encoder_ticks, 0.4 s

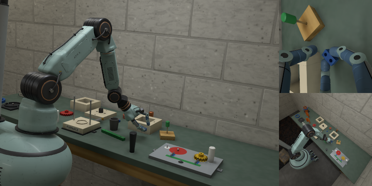R joints 7 39 118 -130 31 -20, 529 -173 67, 50 -47 -73, -56 47 -69, 24, tips 0 -26 147, 15 8 148, -15 9 149. Torso joints 289. Base. Camera -798 -892 606, 84 49 -23, 51 -86 7
2131,2488,3391,571,2396,1819,24,0,-26,147,15,8,148,-15,9,149,289,0,0,2048

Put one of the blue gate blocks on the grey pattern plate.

2257,2434,3330,736,2208,1449,21,0,-26,147,13,8,148,-13,8,148,289,0,0,2048
